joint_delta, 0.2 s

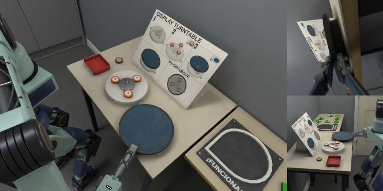R joints 115 90 0 70 62 99 -72, 94 -442 31, 100 8 -1, -1 0 -100, 11. Torso joints 369. Base. Camera -123 -563 696, 55 27 -79, 52 -85 8

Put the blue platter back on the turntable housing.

R504484505519499509498489 B500500500
